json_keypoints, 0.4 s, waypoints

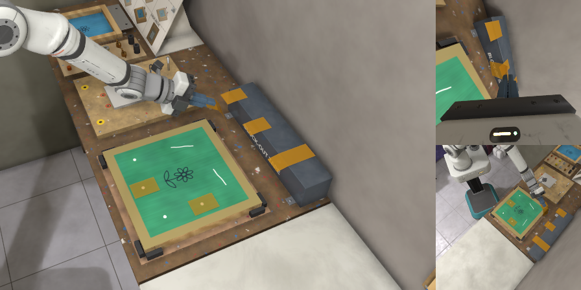R 698 400 174, 87 15 -47, 46 7 88, 0. Base. Camera 641 -498 990, 6 67 -74, 100 -6 3
{"arm": {"points": [593.3, 382.3, 229.7, 693.2, 399.8, 164.7, 702.5, 401.2, 182.4]}, "base": [0.0, 0.0, 0.000]}

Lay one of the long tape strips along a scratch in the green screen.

{"arm": {"points": [549.6, 362.8, 204.5, 647.7, 372.6, 135.4, 657.7, 373.6, 152.7]}, "base": [-0.2, 0.0, 0.000]}
